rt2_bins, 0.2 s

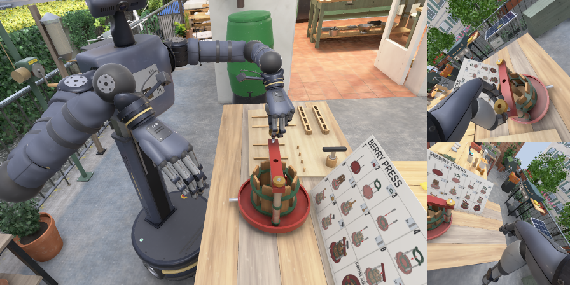R 538 -290 386, 0 0 -100, 100 0 0, 96, tips 15 -12 123, 21 106 124, 4 106 125, -13 107 122, -28 104 102. L 574 105 271, 0 0 -100, -70 72 0, 25, tips 15 -25 124, 24 -65 125, 6 -65 125, -10 -43 56, -22 -42 51. Base. Camera 842 -534 745, -51 62 -59, 81 58 -10

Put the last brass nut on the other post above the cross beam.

0 128 128 128 128 128 128 0 128 128 128 128 128 128 128 128 128 128 128 128 128 128 128 128 128 125 128 128 128 226 128 128 128 128 128 128 128 128 128 128 128 128 128 128 128 128 128 128
